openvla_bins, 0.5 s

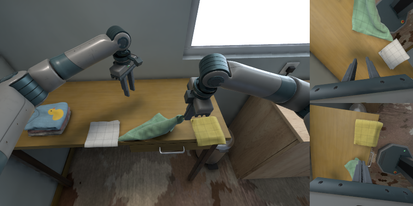R 134 55 617, -8 54 84, 9 84 -53, 2. L -122 -59 731, 3 66 75, -47 67 -57, 34. Base. Head -3 49. Camera 1488, 0 -66 -75

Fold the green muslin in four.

129 136 122 123 133 131 9 141 129 130 130 148 156 68 128 128 128 128 128
